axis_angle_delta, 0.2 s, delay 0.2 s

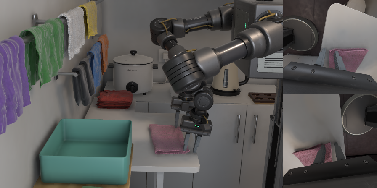R 349 -24 16, 12 7 -99, -99 0 -12, 29. L 332 208 17, 17 -7 -98, 98 0 17, 27. Base. Camera 497 1540 645, 2 -95 -30, -100 -2 1

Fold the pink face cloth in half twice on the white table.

right position: 0.4 0.1 -0.2; gripper: 2.0
left position: 0.5 0.0 -0.2; rotation: -0.63 -0.29 0.72 0.2; gripper: 2.0
